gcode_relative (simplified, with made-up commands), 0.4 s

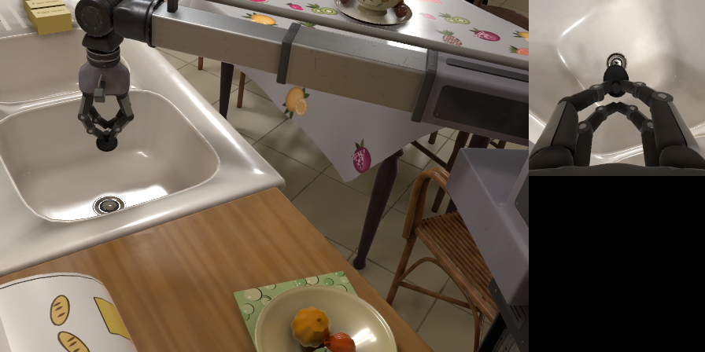R 369 839 914, 0 0 -100, 0 100 0, 7, tips 18 -12 145, 18 11 146, -18 4 146, -18 -5 145. Camera -678 728 1637, 77 -16 -62, -11 -99 12

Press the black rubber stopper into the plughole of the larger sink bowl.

G91 G1 X0.0 Y-0.1 Z-40.3 A0.0 B0.0 C0.0 S0.0
